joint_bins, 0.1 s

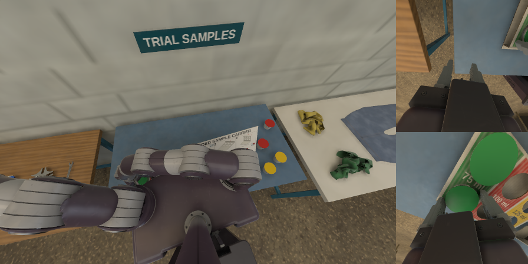R joints -70 78 13 54 0 35 33, 235 281 58, 0 0 -100, 60 -80 0, 85. L joints 67 40 35 100 0 5 -83, 185 488 126, 0 0 -100, -26 -97 0, 42. Torso joints 945. Base. Camera 3 -15 922, 46 -15 -88, -30 -95 0

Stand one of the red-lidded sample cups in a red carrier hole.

128 124 129 131 128 128 128 232 128 128 128 128 128 128 128 114 128 128 128 128
